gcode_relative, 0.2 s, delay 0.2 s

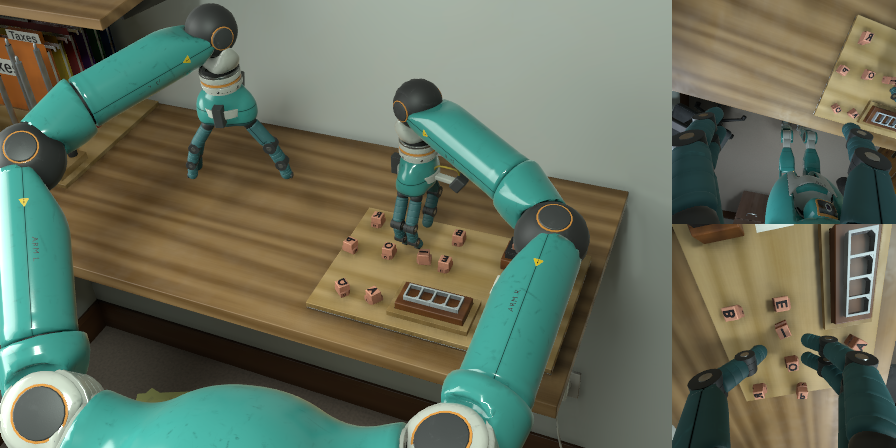R 604 -128 963, -3 1 -100, -93 35 3, 37, tips 0 -28 145, 12 27 147, -12 27 147. L 556 142 1107, 0 0 -100, 0 -100 0, 126, tips 0 75 145, 12 -74 147, -12 -74 147. Camera -449 -288 1867, 74 21 -64, 20 -98 -9

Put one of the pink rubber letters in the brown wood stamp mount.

T1 G91 G1 X0.3 Y-0.4 Z0.2 A0.0 B-0.1 C-0.2 S37.3
